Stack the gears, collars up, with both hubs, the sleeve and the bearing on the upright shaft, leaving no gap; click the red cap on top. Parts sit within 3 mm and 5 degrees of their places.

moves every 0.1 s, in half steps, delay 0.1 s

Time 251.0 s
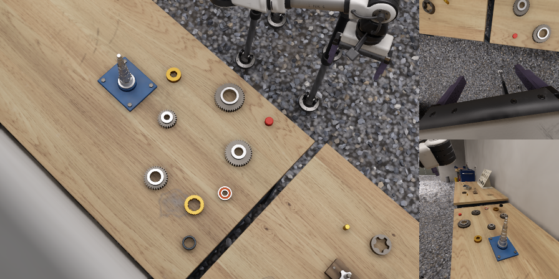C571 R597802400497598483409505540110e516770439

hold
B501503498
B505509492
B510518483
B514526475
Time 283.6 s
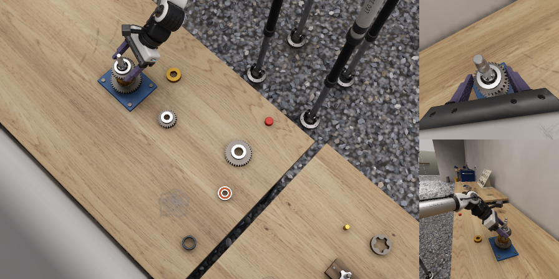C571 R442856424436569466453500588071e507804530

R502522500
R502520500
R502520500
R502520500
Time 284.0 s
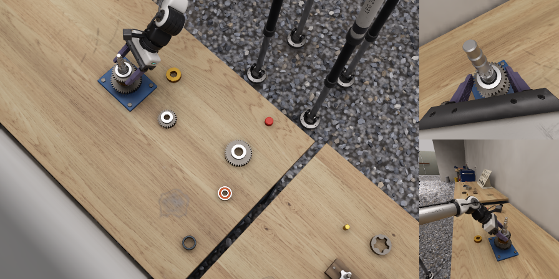C571 R442861424436568466453500588071e507808529

R502514500
R502508500
R502504500
hold
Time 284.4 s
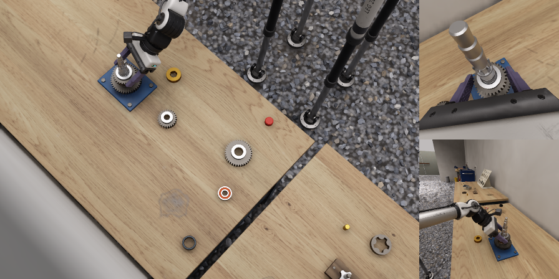C571 R442865424436568466453500588071e507810529

hold
R500502500500500498519
R500498500
hold
hold
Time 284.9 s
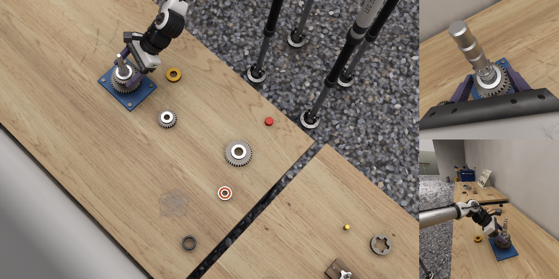C571 R442865423436569466453500588081e507810529

R500500502
hold
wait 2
R514494503
R530486506
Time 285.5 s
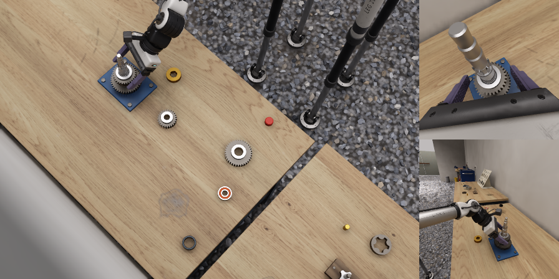C571 R442864424436569466453500588090e507810529

R548474495
R562466476
R565466450500498500500
R562468430
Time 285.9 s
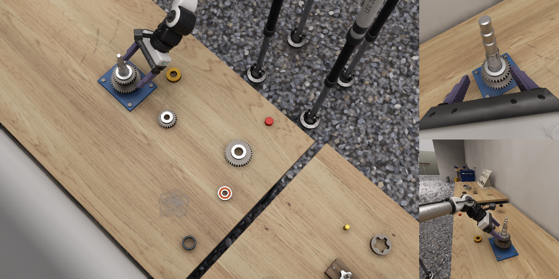C571 R451859422436569466453500588090e508808531

R555472413500496500500
R550476407500492500500
R544482403500490500500
R540486402500488500500
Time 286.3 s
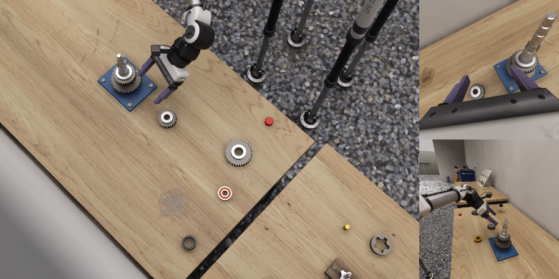C571 R464853405437569463450500587090e500807517

R538488400500486502500
R536490398498486502500
R534494396498486502500
R532498396500486500494
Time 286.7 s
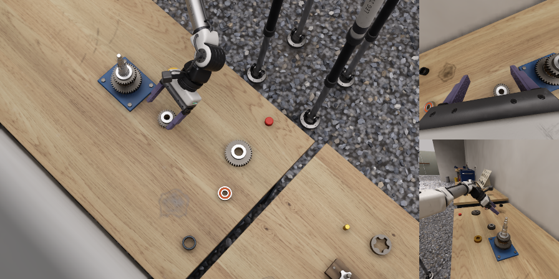C571 R472851383440568457442500581090e493806498

R532500398500484500500
R532502398498484502487
R530506396498484502500
R530508396498484500494
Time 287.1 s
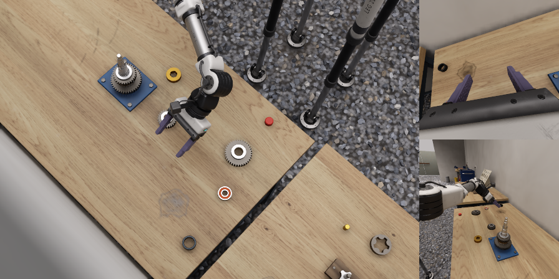C571 R479850361445567451433500575077e491807479

R530512398498486500500
R528514398498486502495
R526518397498486502500
R526522399500488502500
